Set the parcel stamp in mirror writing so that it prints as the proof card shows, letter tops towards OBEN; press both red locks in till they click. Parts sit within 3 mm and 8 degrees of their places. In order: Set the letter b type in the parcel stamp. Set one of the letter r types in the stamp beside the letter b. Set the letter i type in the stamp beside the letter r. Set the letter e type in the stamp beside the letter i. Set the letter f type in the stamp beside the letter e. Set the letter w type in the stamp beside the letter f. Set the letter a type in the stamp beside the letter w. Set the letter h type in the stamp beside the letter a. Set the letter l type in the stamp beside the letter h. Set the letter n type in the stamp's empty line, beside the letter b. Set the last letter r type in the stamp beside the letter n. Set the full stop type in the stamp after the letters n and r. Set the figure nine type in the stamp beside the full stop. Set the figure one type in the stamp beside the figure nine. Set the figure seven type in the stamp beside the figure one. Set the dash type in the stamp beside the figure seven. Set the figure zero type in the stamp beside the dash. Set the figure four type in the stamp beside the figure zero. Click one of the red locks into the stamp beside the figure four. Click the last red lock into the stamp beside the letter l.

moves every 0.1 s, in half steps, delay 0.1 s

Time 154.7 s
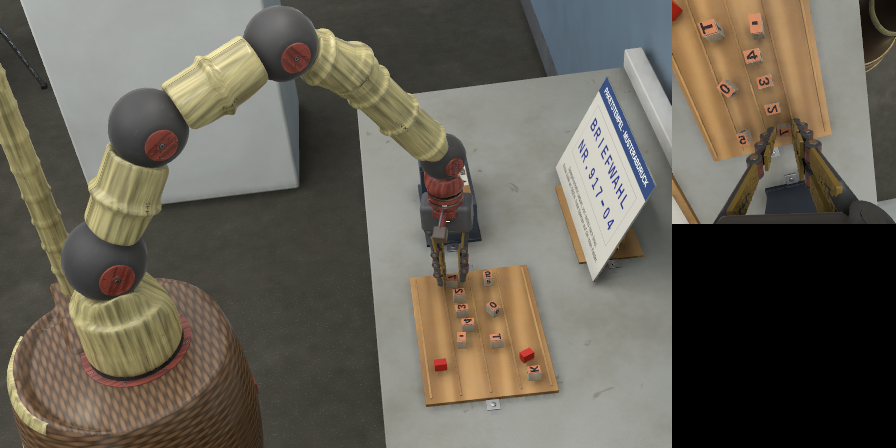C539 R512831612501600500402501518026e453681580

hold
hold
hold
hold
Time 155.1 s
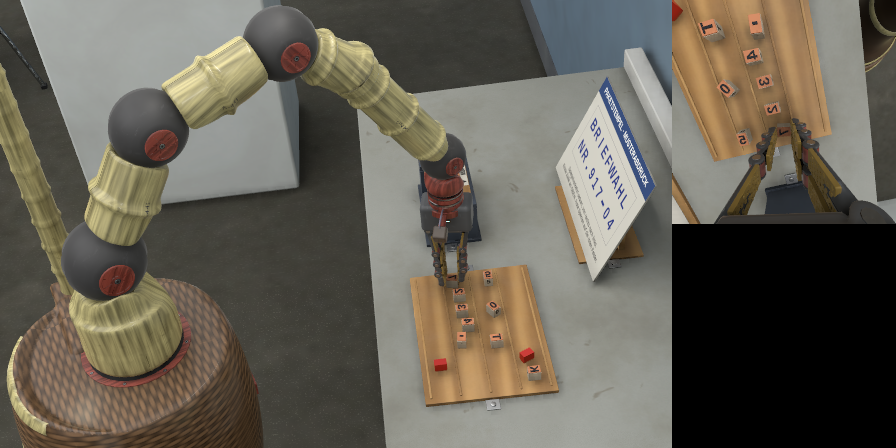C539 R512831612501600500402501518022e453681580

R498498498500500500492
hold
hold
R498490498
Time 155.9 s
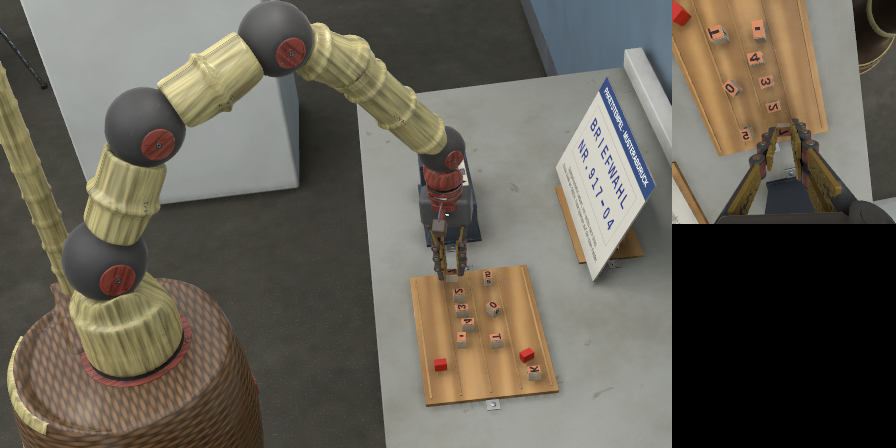C539 R512824612501600500402501518021e450676579

R498410530500498500500
R497408555500494500500
R496410577500492502500
R497422595500490502500
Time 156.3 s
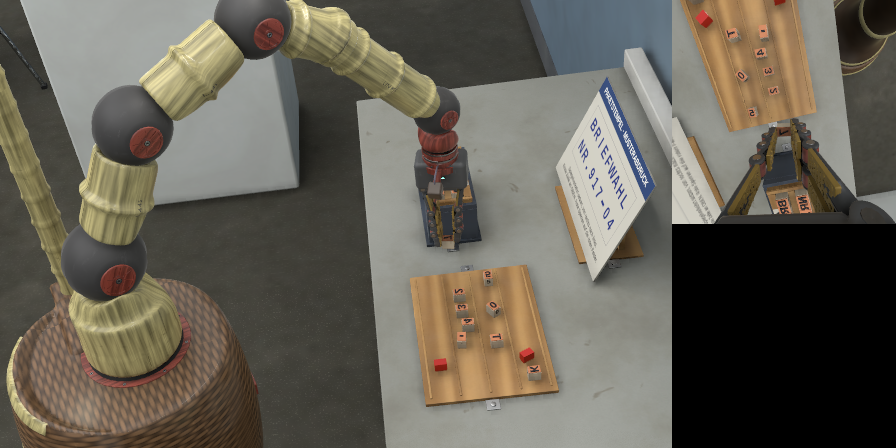C539 R511807622502600500401501514021e443668581

R496434607500490502500
R495450615500490500500
R494462619502490500500
R492478617502490500500
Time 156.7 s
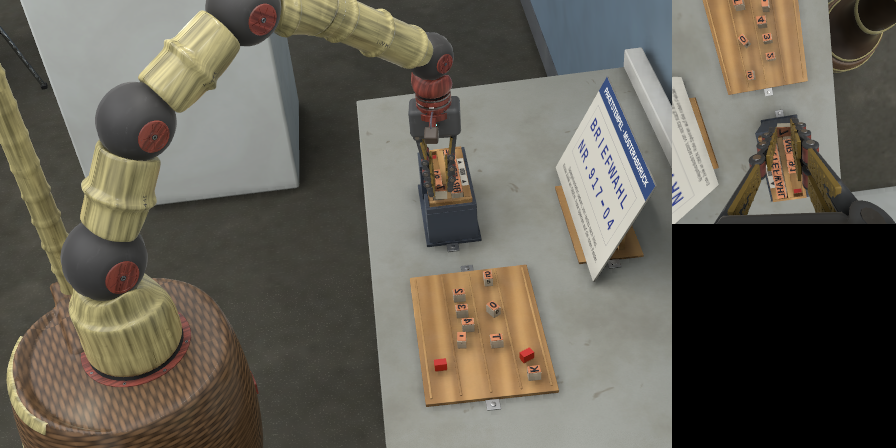C539 R511796646501600499400501508021e440670591

R494492609502490500500
R495504593502490498500
R495514574502490498500
R495520552502490498500
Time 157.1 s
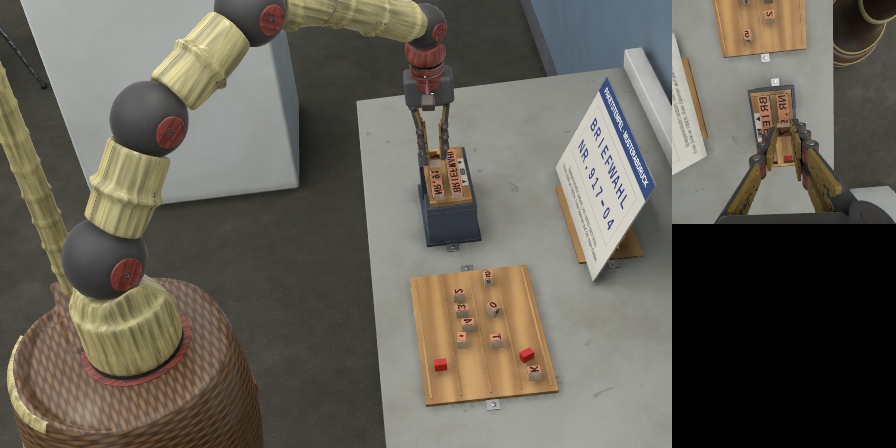C539 R509797666501600499400501501021e441678602

R497522532502492500500
R499520516
R499514506
R498506500
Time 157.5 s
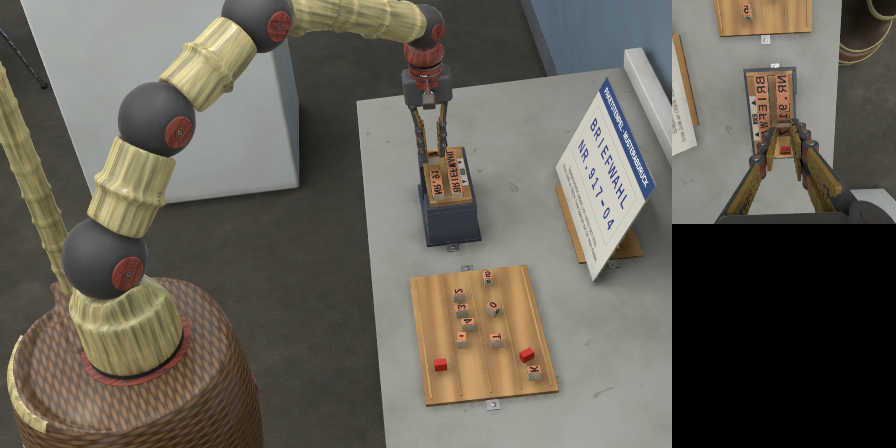C539 R509802671501600500400501497021e442683605

hold
hold
R497510495
R497522495
R497528495
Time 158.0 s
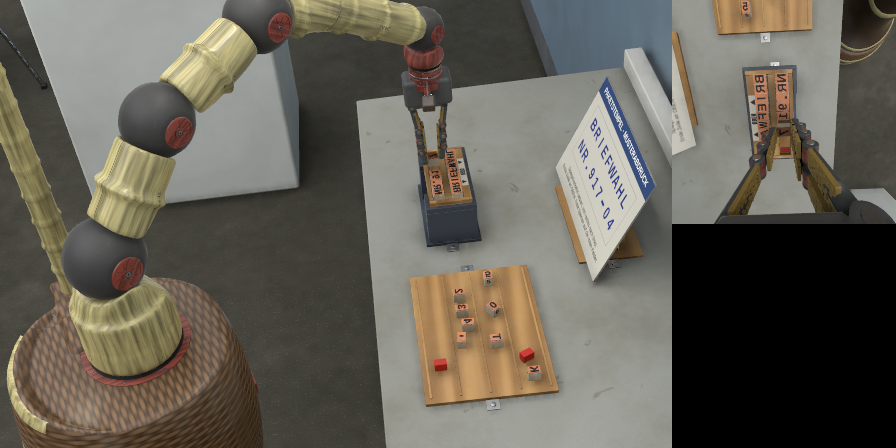C539 R509803671501600500400501497021e443684606

R501522496
R499516494
R500510492
hold
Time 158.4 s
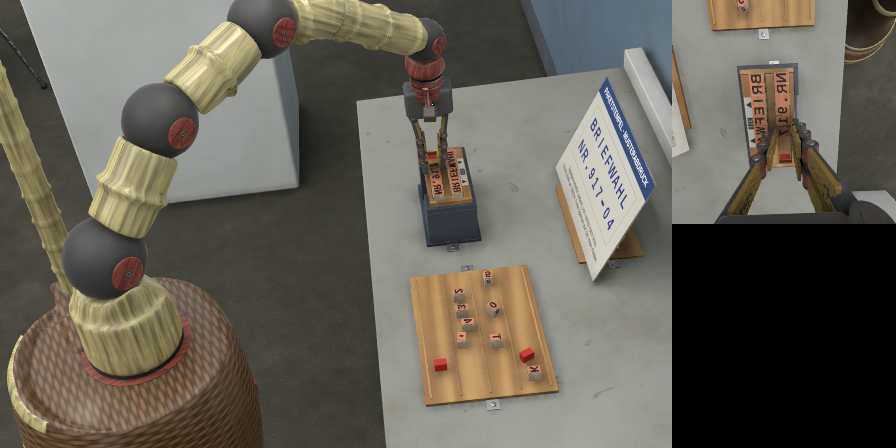C539 R509809671501600500400501497021e444686606

hold
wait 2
R500496498500500500510
R500496498500500498505
hold
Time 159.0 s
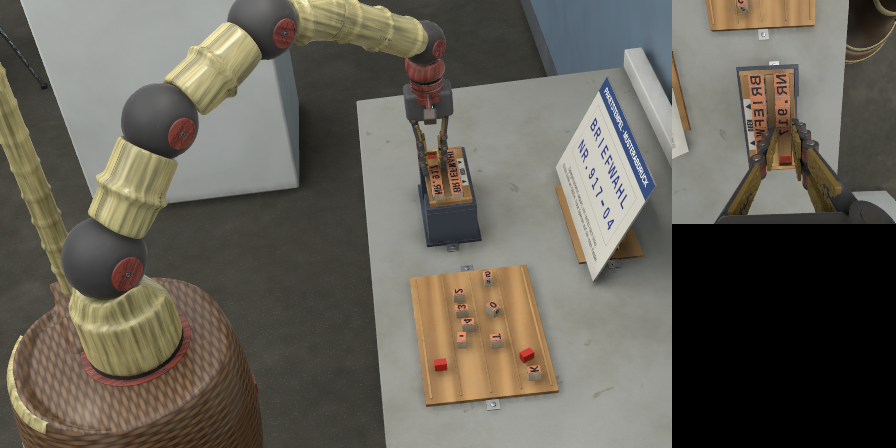C539 R509809671501600500400501497021e444686606

hold
hold
hold
R499490496
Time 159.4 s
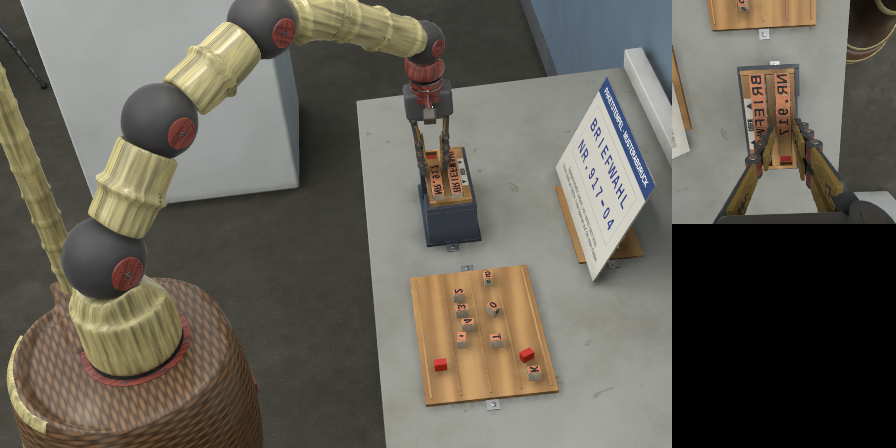C539 R509809671501600500400501497026e444686606

R497476495
R497466483500494500500
R500462461500484500500
R502468431500474502500
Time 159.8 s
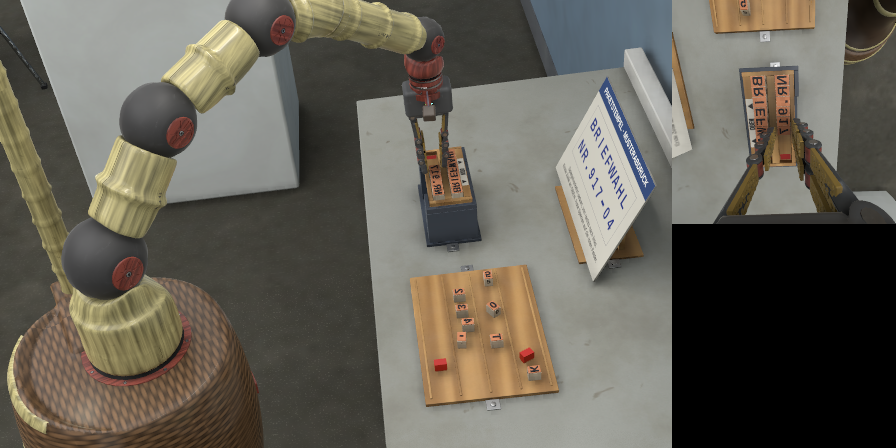C539 R509805669502600500400502494026e442682604

R503478407500464502500
R502488390500458500500
R500498380500456500500
R502502374500456500500
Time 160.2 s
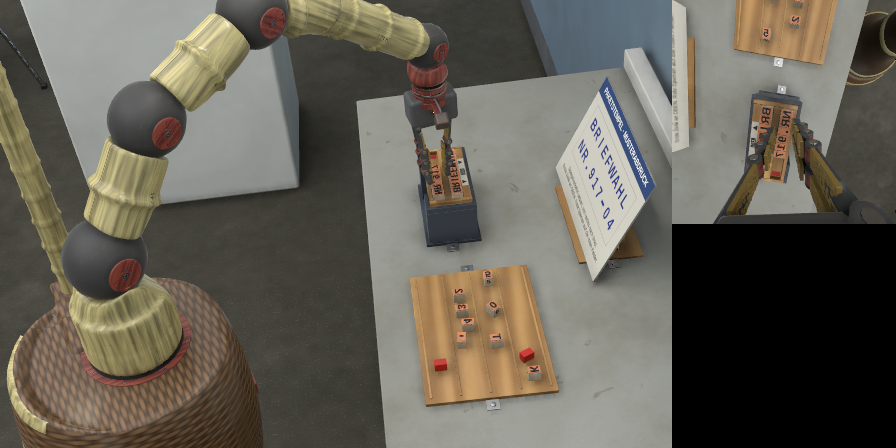C539 R510802650502600500405502469026e441672592

R502508372498456502500
R502512372498456502500
R502516372498454500500
R502520372500454500500
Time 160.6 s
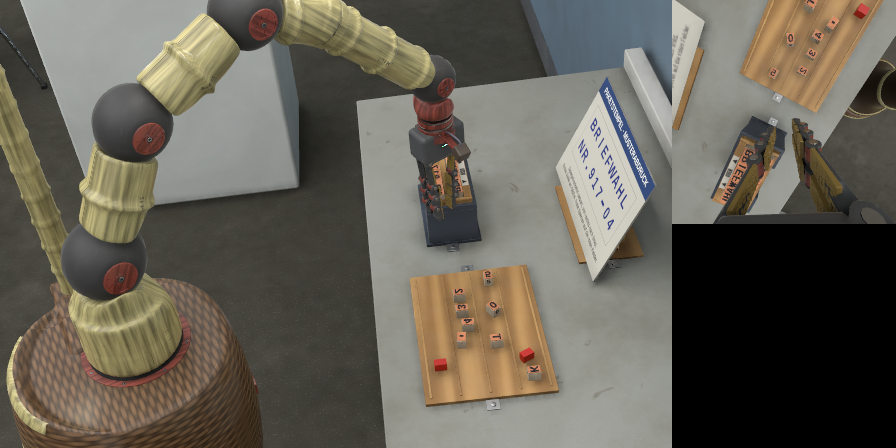C539 R511804624501600500419501441026e442667579

R502522374498456500500
R502528374498456500500
R501532376498456500500
R502536382498456500500
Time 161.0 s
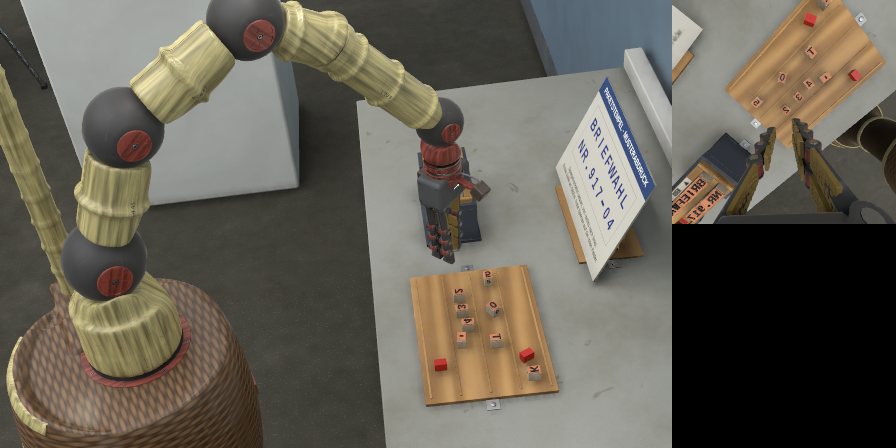C539 R512810599501600501442501419026e444665568

R501538394498456500500
R500538410498454500500
R502536429498454500500
R500536449498460500500
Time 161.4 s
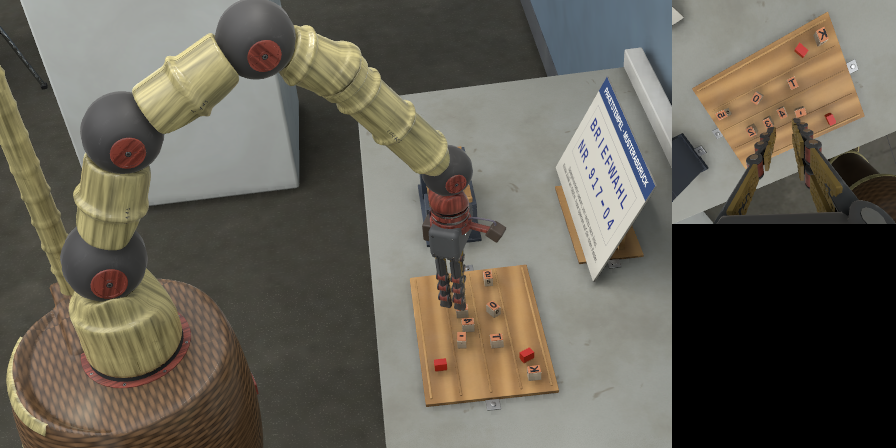C539 R512818579501600501470501405026e449668559

R498532469498468500500
R499524484498478498500
R499514494
R498506498
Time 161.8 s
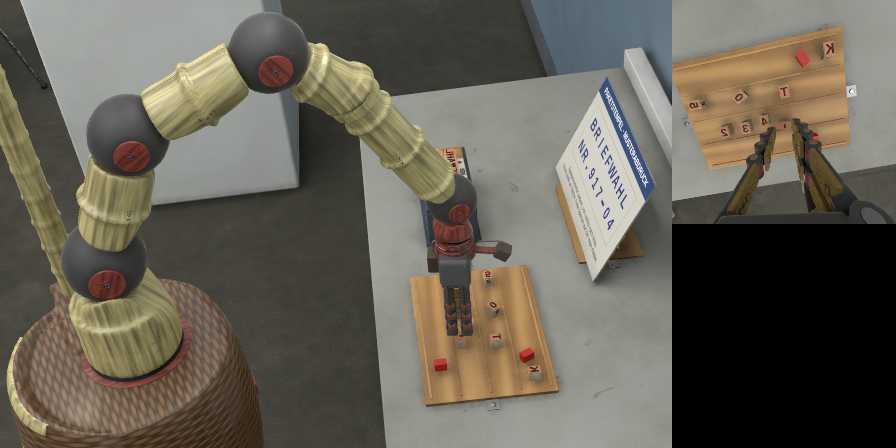C539 R513825573501600500490500400026e452671558

R498502500500500500500
hold
hold
R498496500
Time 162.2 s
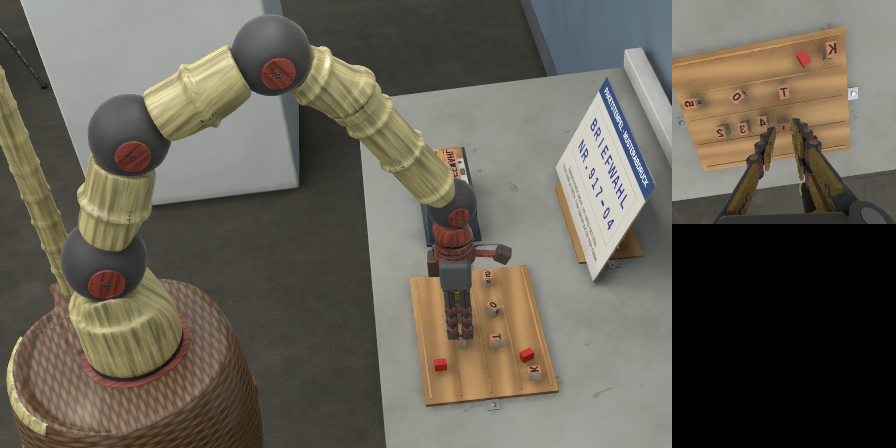C539 R513826572501600500490500400026e452672558

hold
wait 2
R498498502
hold
hold
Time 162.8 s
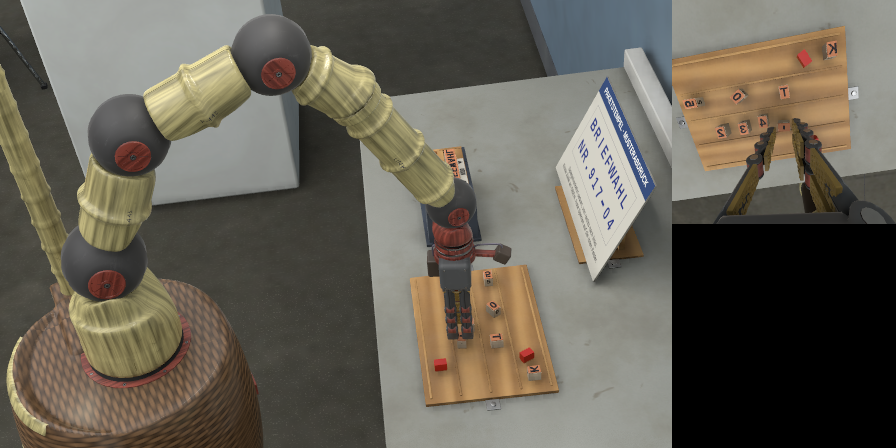C539 R513826573501600500490500400026e452672558

hold
R498508498
R498518498
R496524497
R498518500
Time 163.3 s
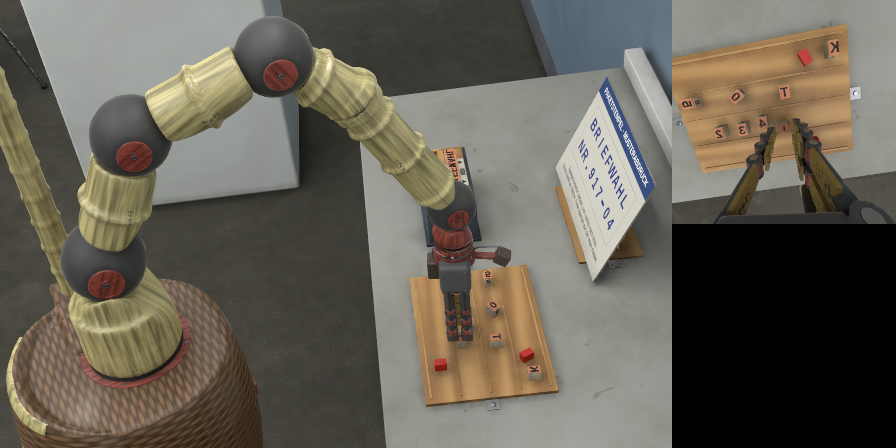C539 R513829573501600500490500400026e454674559

R498512500
R498506500
hold
hold
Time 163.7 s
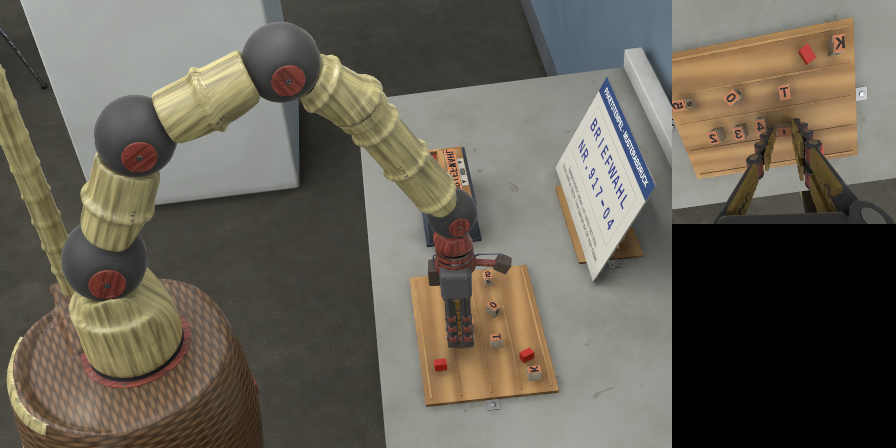C539 R513831573501600500490500400026e455675559

hold
R498496500500500500489
hold
hold
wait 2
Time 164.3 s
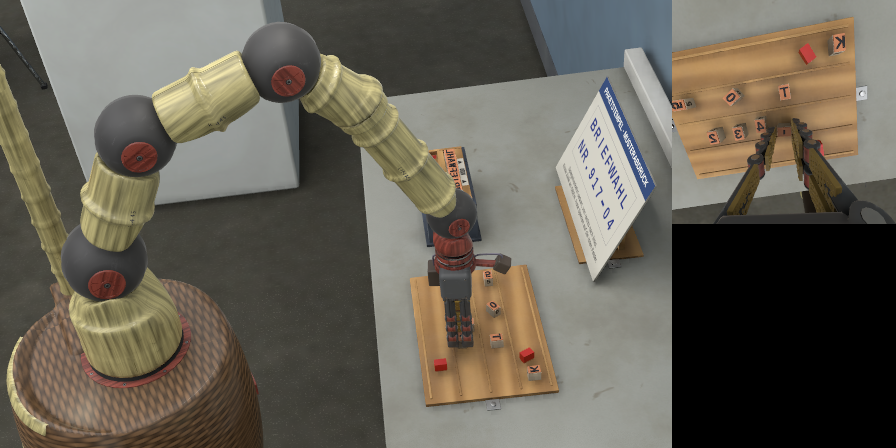C539 R512831573501600500490500400022e455675559

hold
hold
R498496498500500500492
R498490498
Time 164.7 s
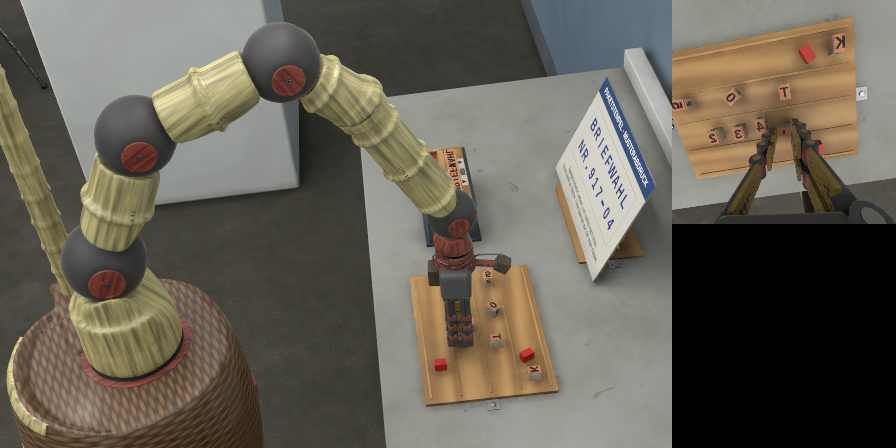C539 R512831573501600500490500400021e455675559

R498478500
R499460504
R500446512
R499438533500504500500
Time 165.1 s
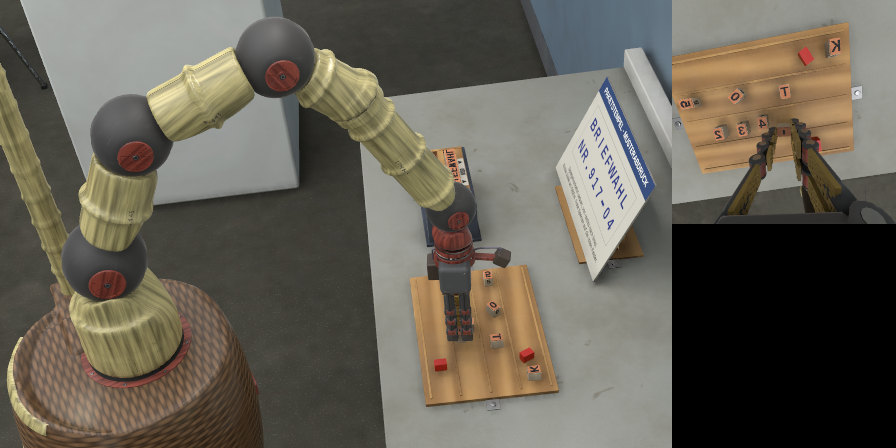C539 R513825574501600500490500400021e451671559

R496438558500514500500
R495438583500526500500
R495442601500536502500
R495448611502542502500
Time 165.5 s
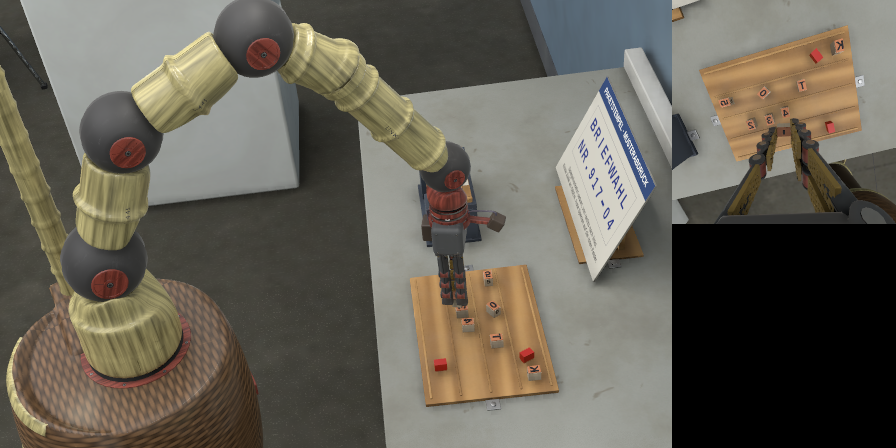C539 R512813589501600499474500403021e445666565

R497454614502544500500
R495458615502544500500
R495460615502546500500
R496464618502546500500
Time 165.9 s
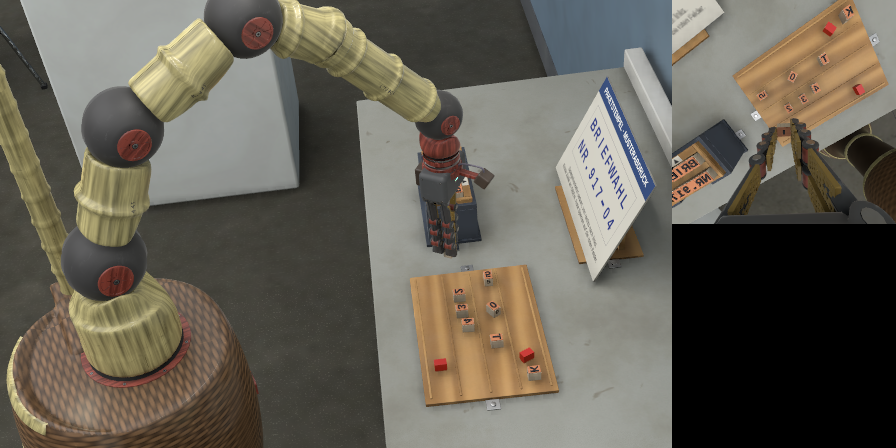C539 R511804613501600499445500416021e442665576

R496468618502544500500
R496472618502544500500
R496474618502544500500
R496478618502544500500
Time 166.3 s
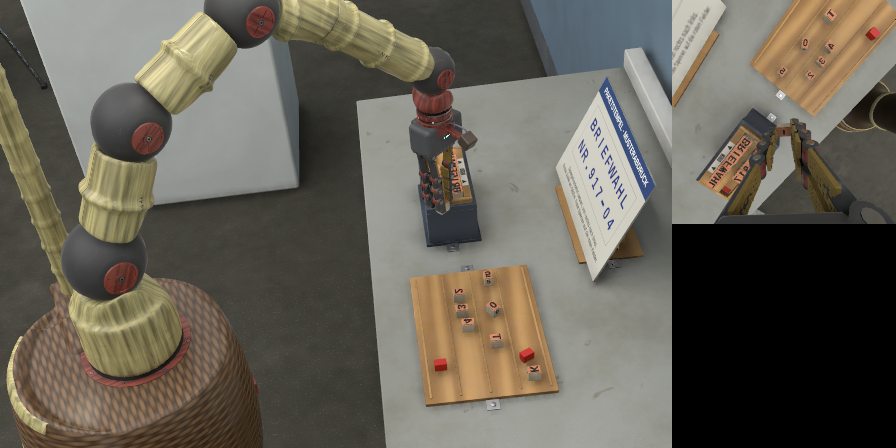C539 R510799638500600499422500437021e441669587

R496482618502544498500
R495488613502544498500
R495492605502544498500
R496500591502546500500
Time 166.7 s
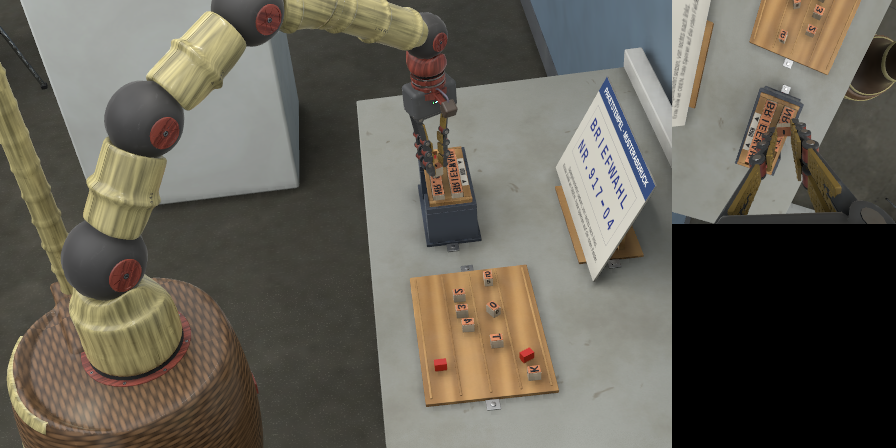C539 R509797661501600499407501464021e441676599

R497508575502546500500
R497514555502540498500
R497518534502532498500
R498516518502522498500
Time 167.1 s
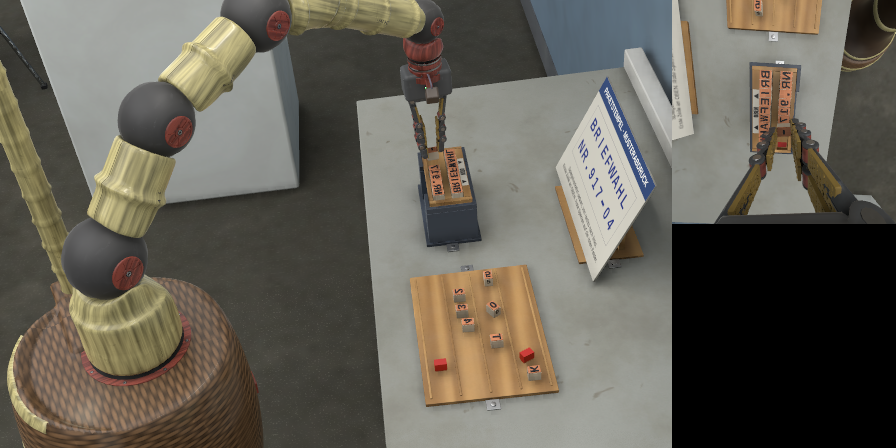C539 R509800674501600500400501492021e442683606

R499510506
R500506500
hold
R499498496
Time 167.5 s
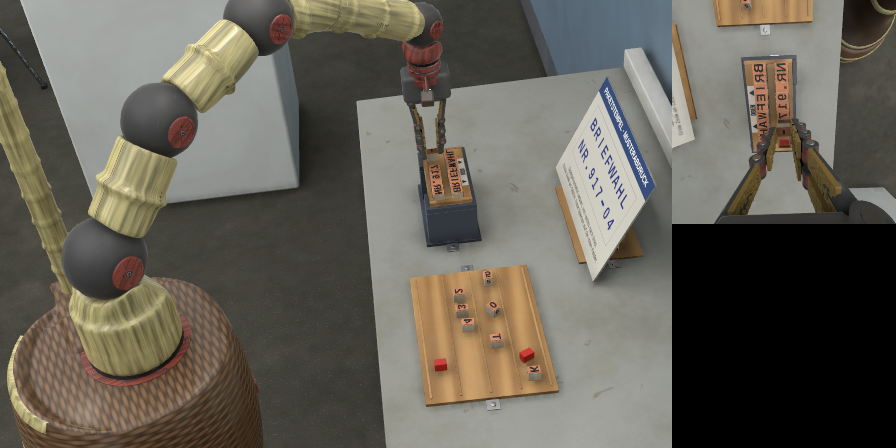C539 R509802676501600500400501497021e442685607

hold
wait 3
R499496496
hold
hold
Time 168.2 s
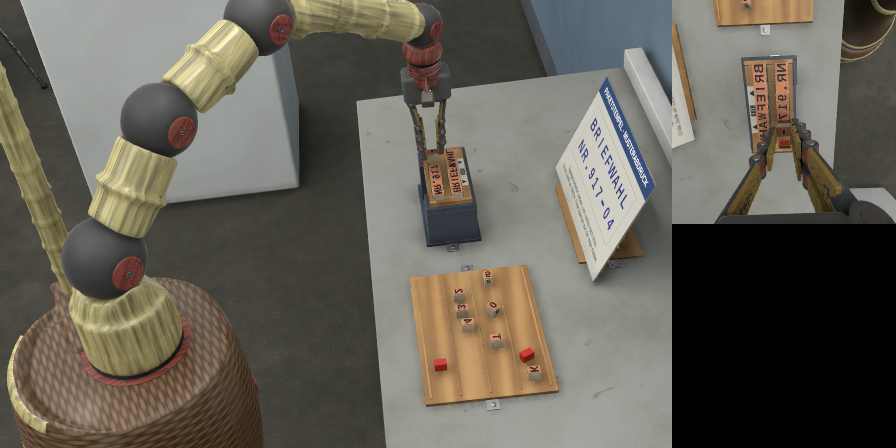C539 R509802675501600500400501496021e442685607

R499496496
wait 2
R498508498
R499520496
R499528496
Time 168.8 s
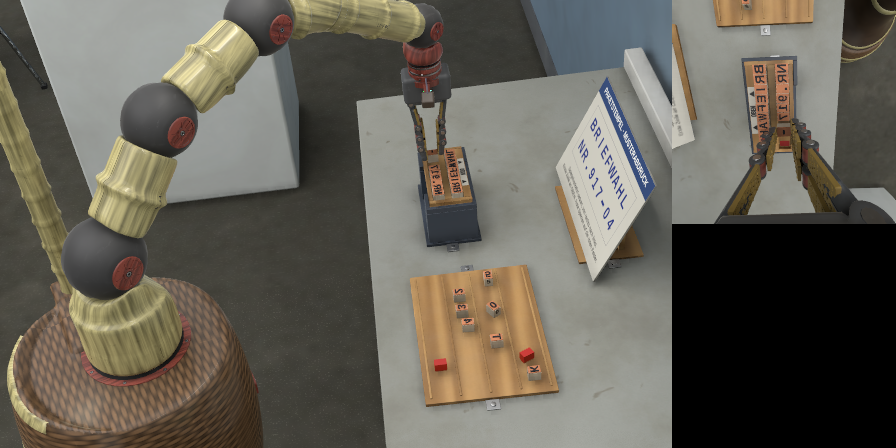C539 R509803675501600500400501496021e443686608

R499522496
R499514496
R499508494
hold
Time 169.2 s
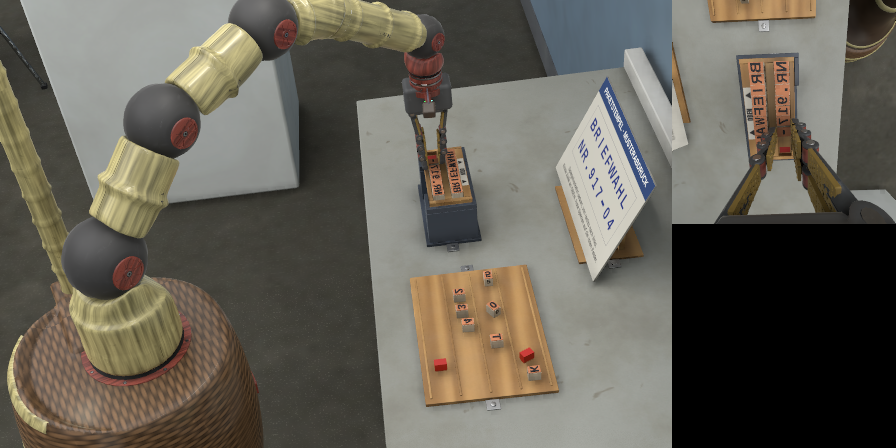C539 R509808675501600500400501496021e444688608

hold
hold
hold
R500496498500500500510
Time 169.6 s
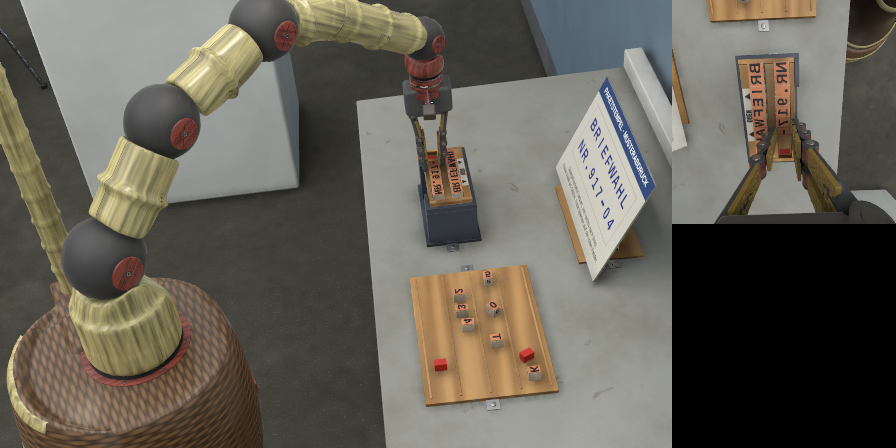C539 R509809675501600500400501496021e444688608

R500496498500500500505
hold
hold
hold
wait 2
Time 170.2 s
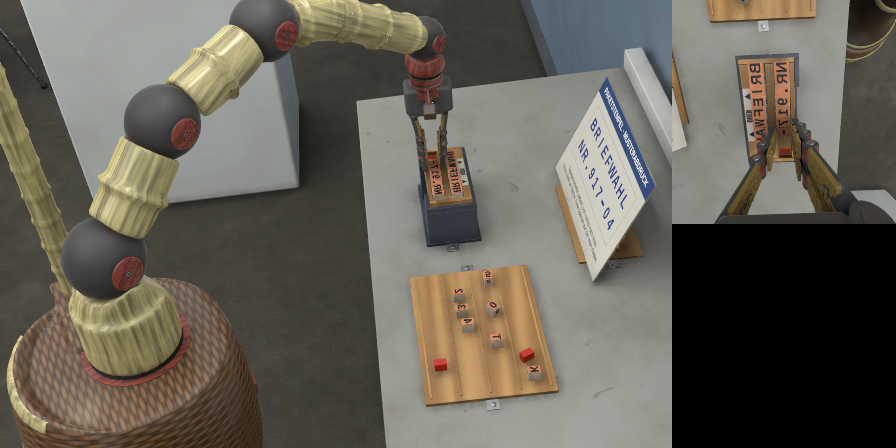C539 R509809675500600500400500497021e444689608

hold
R497494495
R497482495
R500470492500502500500
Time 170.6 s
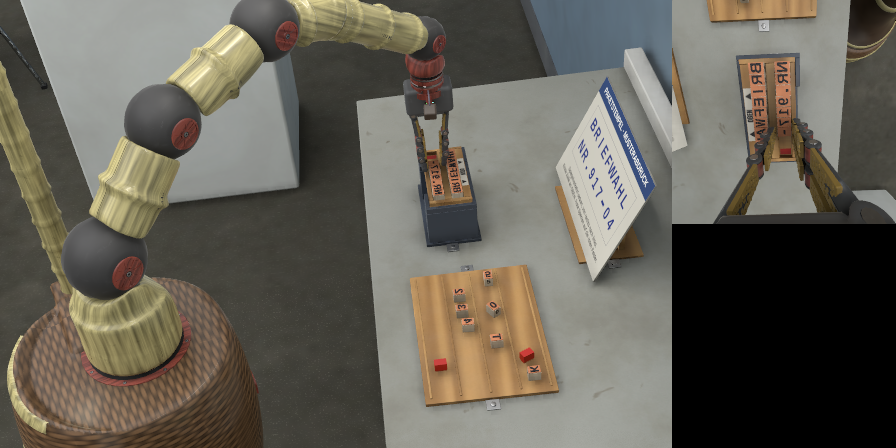C539 R509809674501600500400501497026e444688608

R505460475500508500500
R511460449500516500500
R517470420500526500500
R521482398500532500500
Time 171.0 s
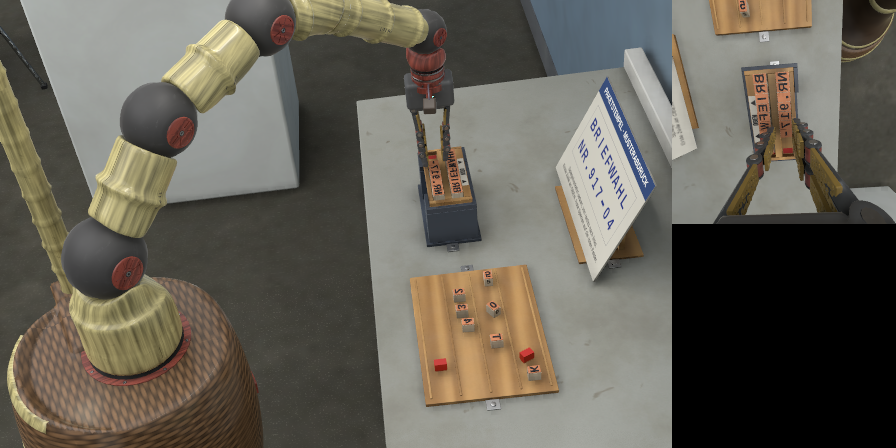C539 R511802668501600500400501504026e443681602

R526494383500536500500
R528502375500536500500
R529510371500536500500
R526516373500536500500
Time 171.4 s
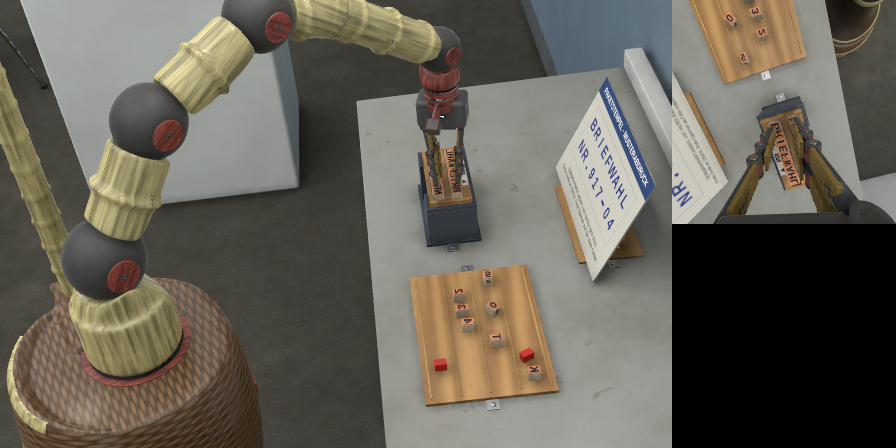C539 R517802645501600501404501529026e446674589

R528522373498536500500
R526528373498536502500
R528532375498536500500
R527536379500536500500
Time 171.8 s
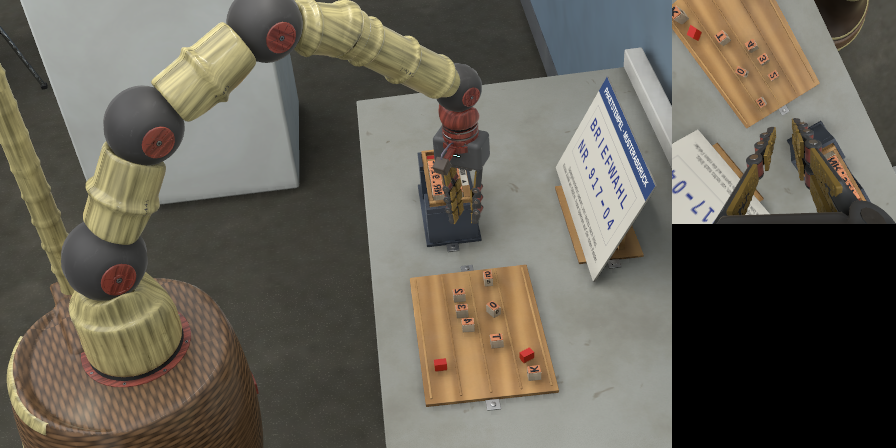C539 R523807619500600500415500552026e450673578

R523540388500536500500
R520540402498536500500
R516542422498536500500
R513542439498534500500
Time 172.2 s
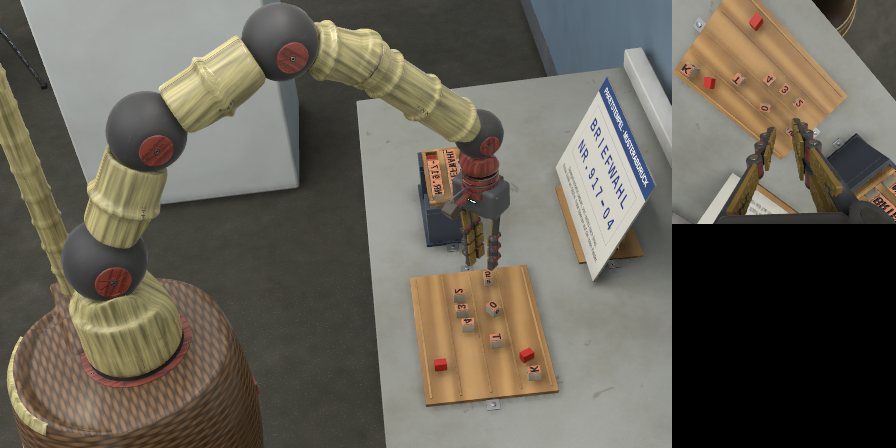C539 R528816598500600500431500572026e456676569

R506538460498530500500
R503530476498522498500
R500518490500512498500
R499510496
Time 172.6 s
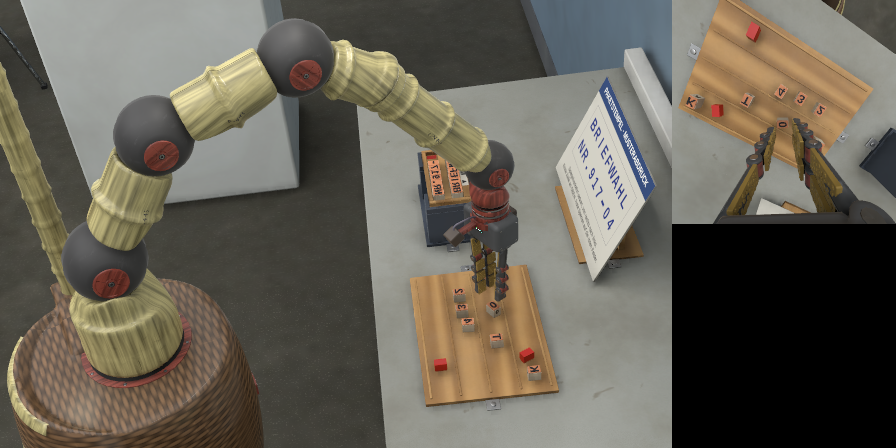C539 R530824590501600500446500584026e459680567

R498502498
hold
hold
hold
